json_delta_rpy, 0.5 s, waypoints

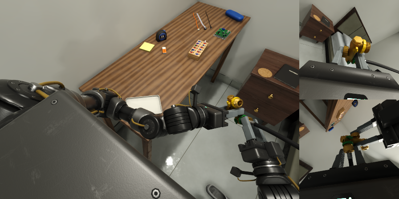R 482 -55 206, 80 60 2, -55 72 42, 30. L 501 -1 202, 80 -59 -13, -38 -66 64, 36. Camera 108 45 645, 46 37 -81, 62 -78 0

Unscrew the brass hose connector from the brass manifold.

{"right": {"position": {"x": -1.3, "y": 0.5, "z": 0.4}, "rotation": {"roll": -25.8, "pitch": -23.6, "yaw": 35.7}, "grip": 0.00}, "left": {"position": {"x": -0.8, "y": 0.4, "z": 0.6}, "rotation": {"roll": -0.2, "pitch": 0.0, "yaw": -0.1}, "grip": 0.00}}
